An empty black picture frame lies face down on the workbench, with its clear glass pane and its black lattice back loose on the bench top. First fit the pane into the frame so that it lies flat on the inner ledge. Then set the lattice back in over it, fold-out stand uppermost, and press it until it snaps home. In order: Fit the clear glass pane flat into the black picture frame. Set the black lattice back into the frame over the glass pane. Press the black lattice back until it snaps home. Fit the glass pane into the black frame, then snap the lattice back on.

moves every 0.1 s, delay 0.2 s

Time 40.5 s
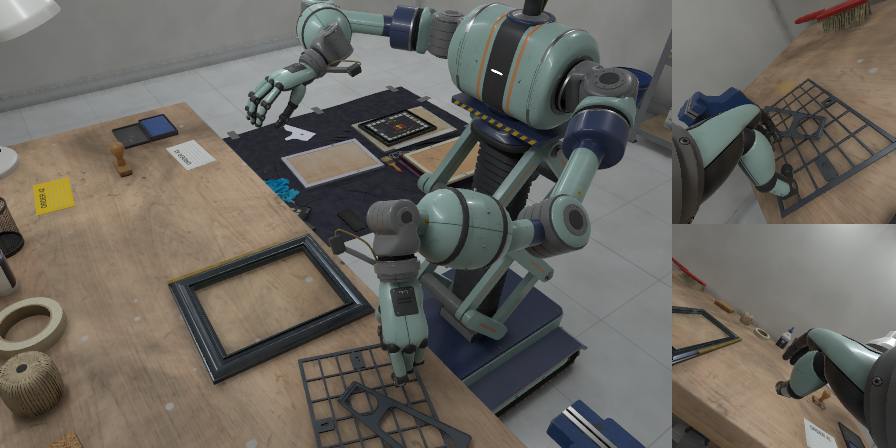C538 R469630497465588469434453442041t513537624i521593625m503593625r488594622e493610610 L520664370500600499480501598024t516480607i516426611m506456573r490460565e594637422

hold
hold
L503507501
L503514501
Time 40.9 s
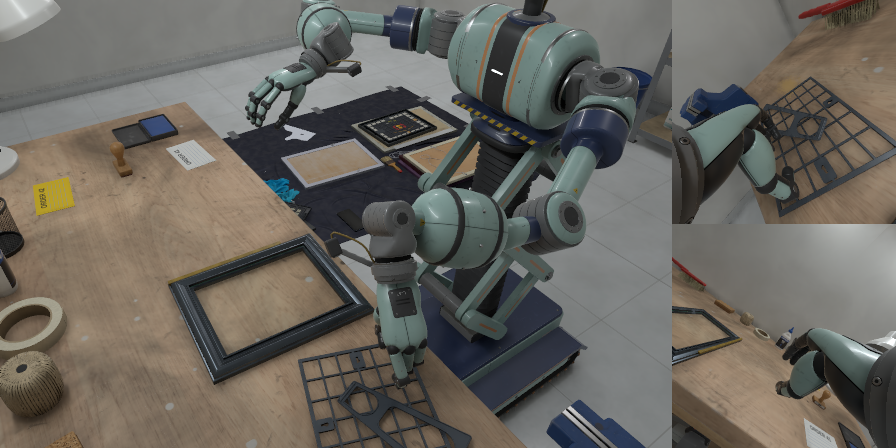C538 R469630497465588469434453442041t513537624i521593625m503593625r488594622e493610610 L520664370500600500477500597030t516484607i516422608m506456574r490460566e593636423

L503515501
L503513502
L502511502e491498505
L502509501
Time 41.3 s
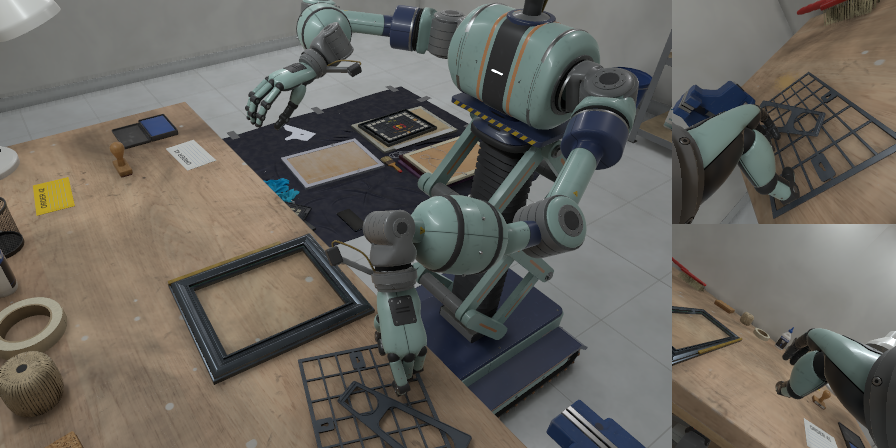C538 R469630497465588469434453442041t513537624i521593625m503593625r488594622e493610610 L521669369500600500478500597031t516485607i516422608m506456574r490460566e594639423

L502505501
hold
hold
Lt500499499i500502500
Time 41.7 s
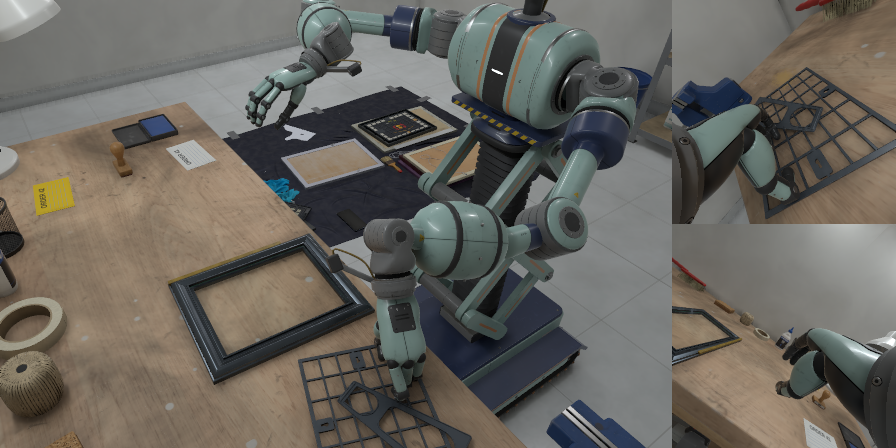C538 R469630498464588469434453442041t513537624i521593625m503593625r488594622e493610610 L521672369500600500478500598030t516485607i516422607m506456574r490460566e594640423

Lt500496499i500505500
hold
Lt500495500i500504501
Lt500496500i500504501
Li500504501
Lt501498500i501504501
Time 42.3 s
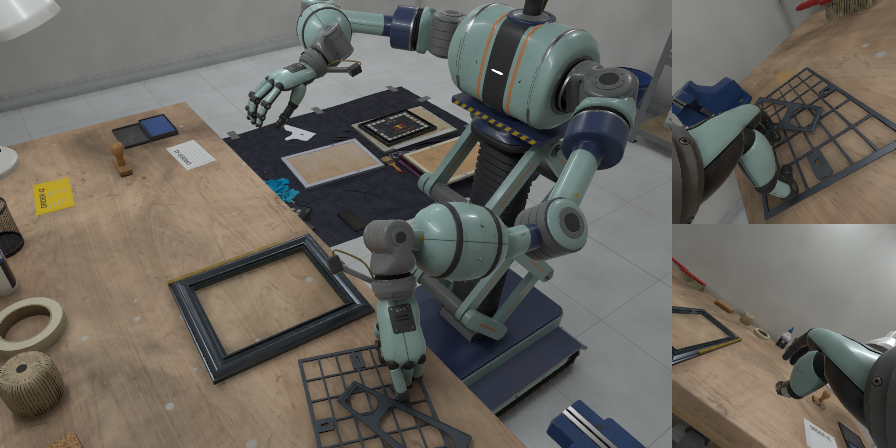C538 R469630497465588469434453442041t513537624i521593625m503593625r488594622e493610610 L521672369500600499478500597024t516481606i516426607m506456574r490460566e594640423

Lt500501500i500501501
Lt500498499i500503499m500500498r500500498
Lm500500497r500500497
L502502503t500496499i500504500m500500497r500500497
L502498502m500500497r500500497
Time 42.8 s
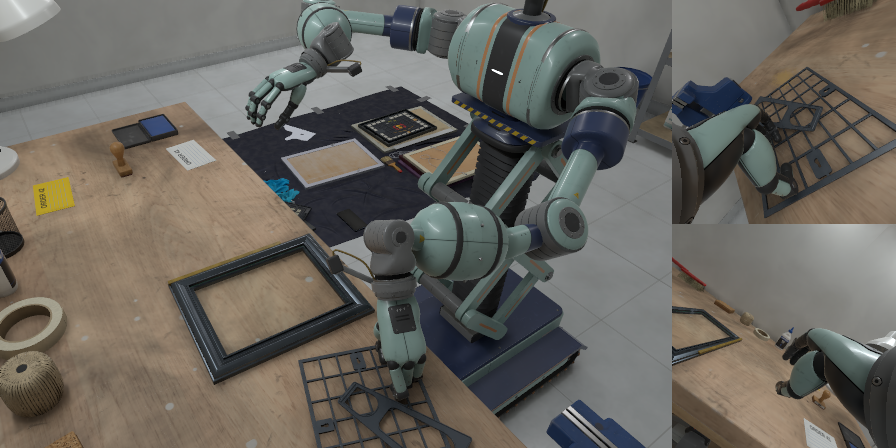C538 R469630497465588469434453442041t513537624i521593625m503593625r488594622e493610610 L521672369500600499478501597022t516479606i517428607m506456573r490460565e594640423

L502493502m500500497r500499498
L502489502r500499498
L501485503500501500500t501495498i501506498m500500498
L498477507500505500500t501494499i501507498m500500498r500499498
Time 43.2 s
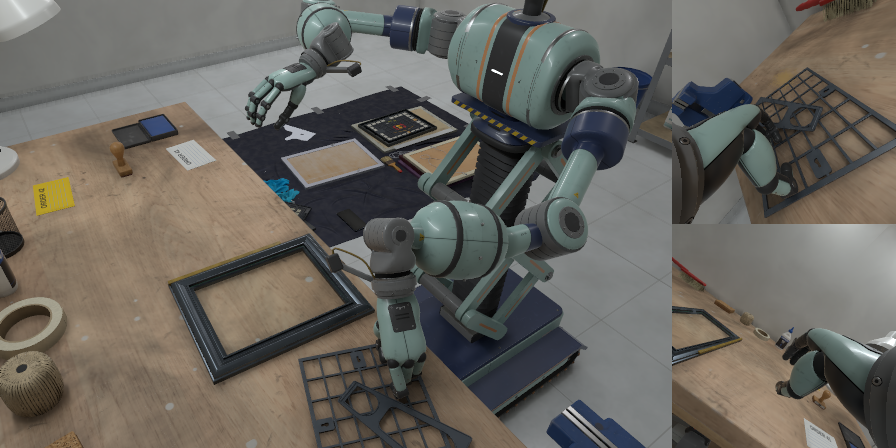C538 R469630497465588469434453442041t513537624i521593625m503593625r488594622e493610610 L521671369500600500478500597021t516479607i517428608m506456569r490459561e594639423

L494469511501509501500
L490469514501513501500t500493498i501508497m500499498r500499498
L487474517501516501500t500491497i502509496m500499498r500499498
L486486520500518500500
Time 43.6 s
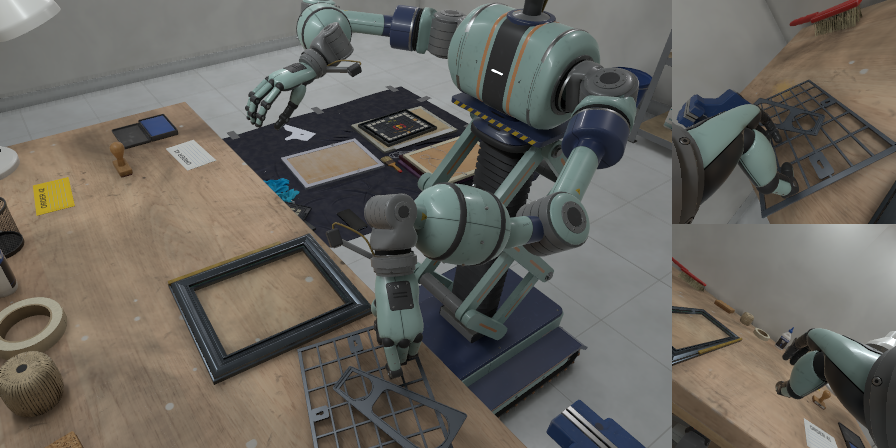C538 R469630497465588469434453442041t513537624i521593625m503593625r488594622e493610610 L518661372500600501487499599021t517479607i517429608m506456567r490458559e594636422

L486495520500519500500m500500498r500500498
L486500520501519501500
L486500519501518501500
L486500520501518501500e494499504
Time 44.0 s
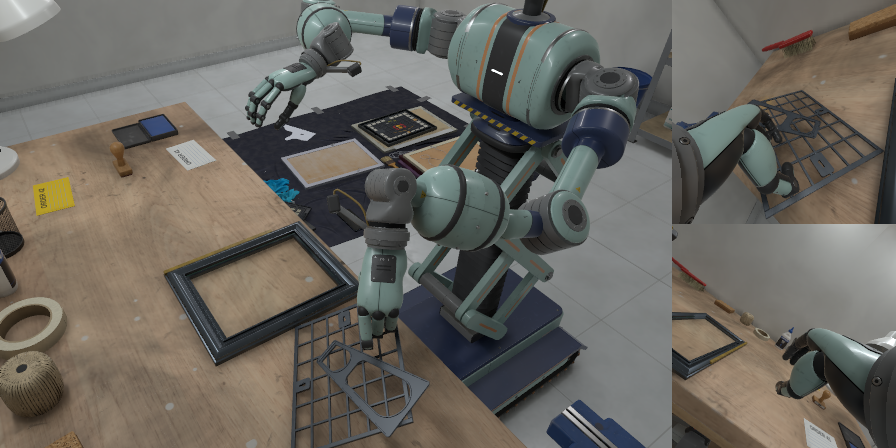C538 R469630497465588469434453442041t513537624i521593625m503593625r488594622e493610610 L512656380500600501513499599022t518479607i517429608m506455564r490457557e594635422

L486500520501519501500
L486499519501518501500
L485500519501518501500
L486500519501518501500
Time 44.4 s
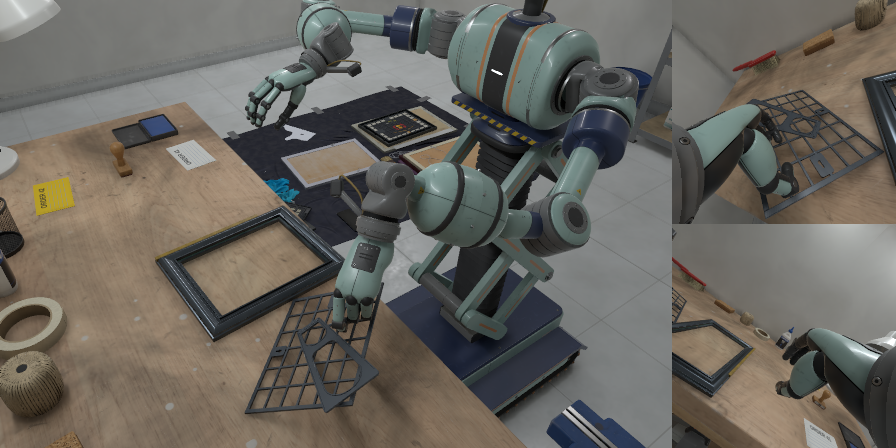C538 R469630497465588469434453442041t513537624i521593625m503593625r488594622e493610610 L505657388500600503540497592022t517479607i517429608m506455564r490458556e594636422

L486500519501518501500
L486499520501519501500
L486500520501518501500
L487500519501518501500
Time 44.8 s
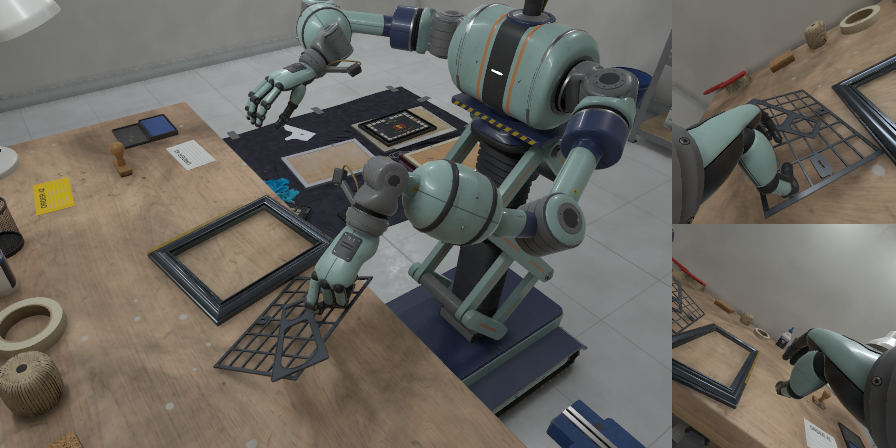C538 R469630497465588469434453442041t513537624i521593625m503593625r488594622e493610610 L498657396501600504563496578022t517479607i517429608m506455564r490458556e593637423

L487500518501517500500
L489500516501515500500
L491499514501512501500
L495499509500508501500
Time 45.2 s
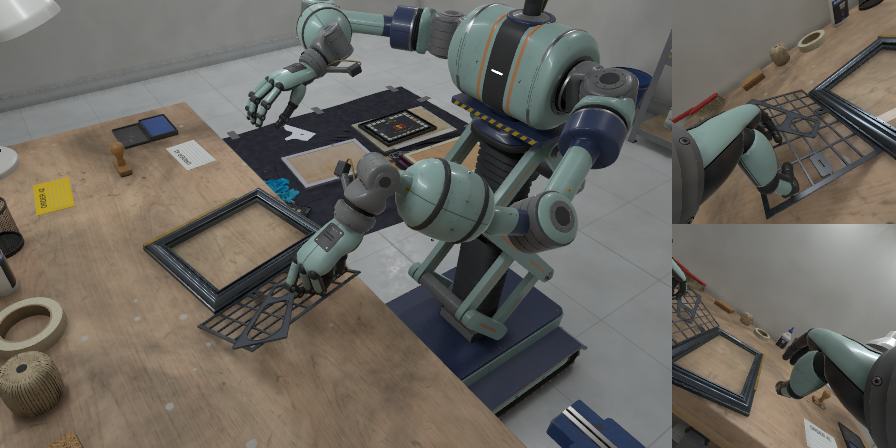C538 R469630497465588469434453442041t513537624i521593625m503593625r488594622e493610610 L492657403502600505581495559022t518479607i517429608m506455564r490458556e590637425

L498499506500505500500
L500499504500503500500
Lt498491497m500499499r500499499
hold
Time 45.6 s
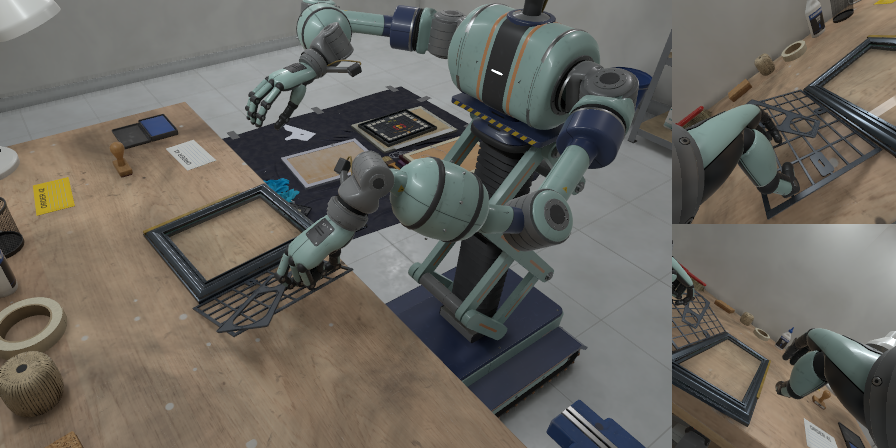C538 R469630497465588469434453442041t513537624i521593625m503593625r488594622e493610610 L490658407502600505587495550022t518479607i517429608m506455564r490458556e589637426

hold
L505507497499500500500
L507515493497501501500
L509521491496501502500
L509522491497500502500
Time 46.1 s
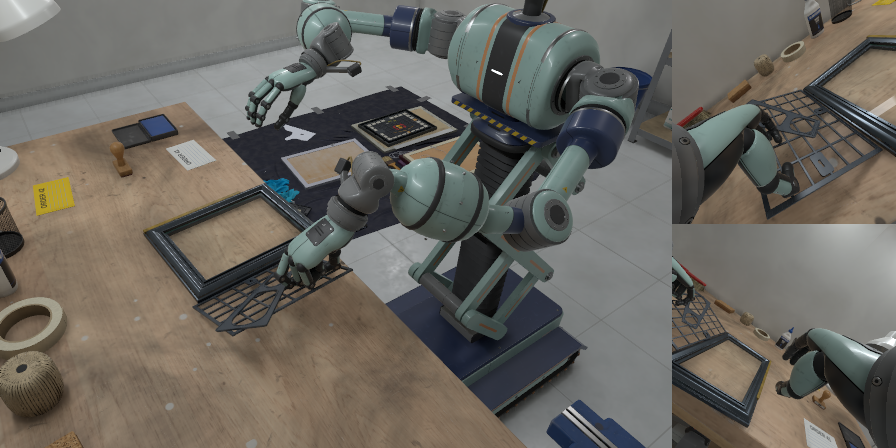C538 R469630497465588469434453442041t513537624i521593625m503593625r488594622e493610610 L490659406502600505587496550022t518479607i517429608m506454563r490457555e589638426

L508521493498500501500
L506519495
L504515498
L503511500e494500503
